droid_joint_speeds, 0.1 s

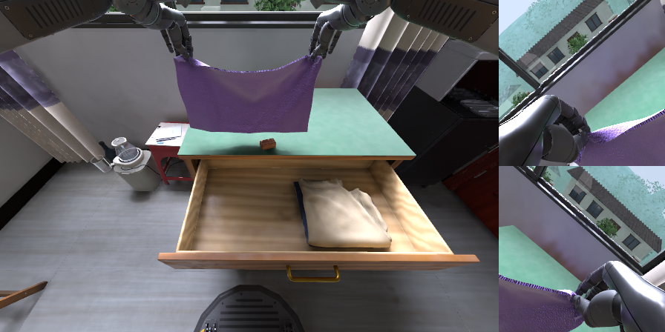R joints 132 31 -110 67 87 -51 35, 730 -193 468, 29 3 -96, 95 11 30, 0, tips 21 51 120, 21 63 127, 4 48 122, -12 50 122, -27 52 109. L joints 133 30 -111 66 89 -49 35, 732 184 470, 30 -4 -95, -95 13 -30, 0, tips 14 -50 120, 22 -60 126, 3 -56 125, -13 -51 121, -28 -53 109. Torso joints 170. Base. Head 0 39. Camera 171 0 632, 65 0 -76, 0 -100 0

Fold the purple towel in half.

[-0.02, 0.04, 0.01, -0.03, 0.00, -0.01, -0.05, 1.00, 0.000, 0.000, 0.000, 0.000, 0.000, 0.000, 0.000, 0.000, 0.000, 0.000, 0.000, 0.000, 0.000, 0.000, 0.000, 0.00, 0.00, -0.01, 0.01, -0.04, -0.01, 0.07, 1.00, 0.000, 0.000, 0.000, 0.000, 0.000, 0.000, 0.000, 0.000, 0.000, 0.000, 0.000, 0.000, 0.000, 0.000, 0.000, 0.000, 0.000, 0.000, 0.00, 0.00, 0.00]
